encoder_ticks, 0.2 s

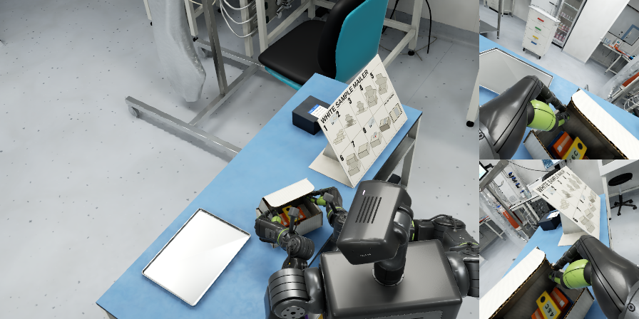R joints 50 11 -81 100 -15 -78 151, 530 94 134, 58 67 -46, 76 -65 0, 0, tips 18 36 126, 17 52 126, 7 45 63, -10 43 56, -22 42 51. L joints -2 13 -20 128 -42 -78 122, 476 241 137, 87 -14 -47, -16 -99 -1, 0, tips 19 -34 125, 17 -51 125, 6 -45 63, -11 -43 56, -22 -41 51. Torso joints 454. Base. Camera -628 258 1593, 68 3 -73, -7 -99 -11
2616,2177,1131,3187,1880,1161,3763,0,18,36,126,17,52,126,7,45,63,-10,43,56,-22,42,51,2028,2201,1817,3504,1576,1164,3432,0,19,-34,125,17,-51,125,6,-45,63,-11,-43,56,-22,-41,51,454,0,0,2048

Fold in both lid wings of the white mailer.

2572,2193,1131,3188,1831,1199,3781,0,16,53,120,18,41,121,7,45,63,-10,43,56,-21,42,51,1976,2200,1827,3493,1553,1232,3472,0,16,-48,121,19,-40,122,6,-45,63,-11,-43,55,-21,-41,51,454,0,0,2048
